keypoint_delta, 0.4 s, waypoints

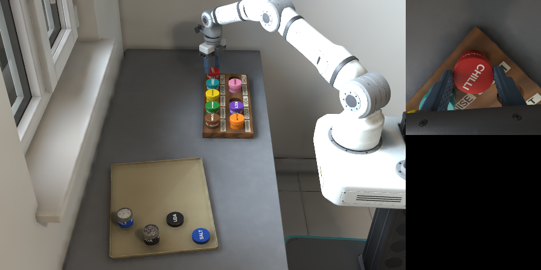R 42 1119 1876, 1 100 0, 69 -1 73, 51. Base. Camera 1196, 0 62 79, 100 0 0

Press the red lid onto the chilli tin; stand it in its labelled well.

R501507500507500507493500493
